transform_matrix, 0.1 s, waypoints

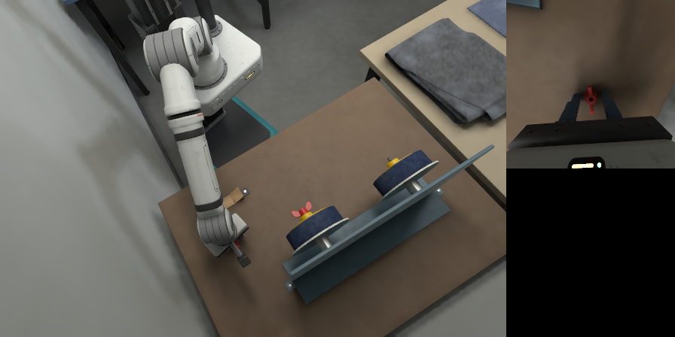R 590 -348 837, 0 0 -100, -2 -100 0, 42. Camera 804 -323 1729, -34 18 -92, 69 71 -12
matrix: 1.000 -0.017 -0.002 0.590 -0.017 -1.000 -0.003 -0.348 -0.002 0.003 -1.000 0.837; gripper: 0.042

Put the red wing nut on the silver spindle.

matrix: 1.000 -0.017 0.004 0.591 -0.017 -1.000 0.003 -0.349 0.004 -0.004 -1.000 0.835
